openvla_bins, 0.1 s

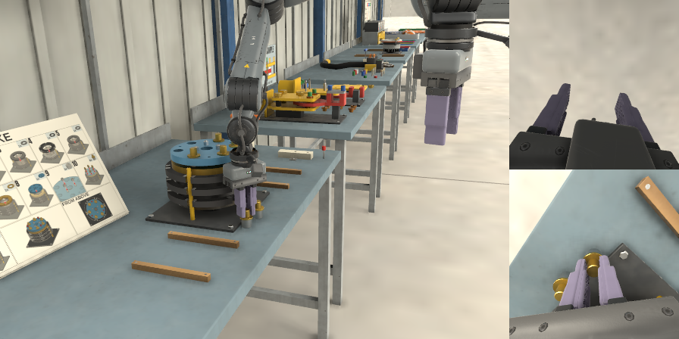R -21 101 1211, 3 95 32, -86 19 -48, 17. L 285 -59 747, 3 95 32, 56 -28 78, 64. Base. Camera 523, -3 -95 -32

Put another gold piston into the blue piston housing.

125 119 124 128 130 127 35 128 128 128 128 128 128 174 128 128 128
